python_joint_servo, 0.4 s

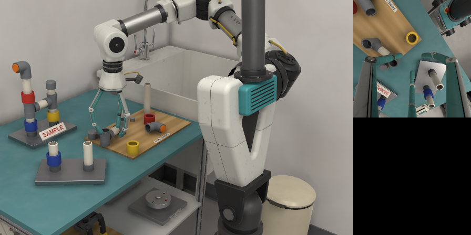R joints 121 24 -114 99 -71 73 133, 498 3 97, 0 0 -100, -42 91 0, 63, tips 0 -38 200, 32 19 199, -33 19 200. Torso joints 247. Base. Camera -472 880 759, 57 -70 -43, -76 -65 5
arm.servo_j([2.103, 0.411, -1.992, 1.735, -1.243, 1.272, 2.330])
arm.gripper.move(0.063)
arm.move_thumb(0.000, -0.038, 0.200)
arm.move_index(0.032, 0.019, 0.199)
arm.move_middle(-0.033, 0.019, 0.200)
torso.move(0.247)
base.move(0.000, 0.000, 0.000)

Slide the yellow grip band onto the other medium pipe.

arm.servo_j([2.099, 0.543, -2.040, 1.907, -1.325, 1.234, 2.374])
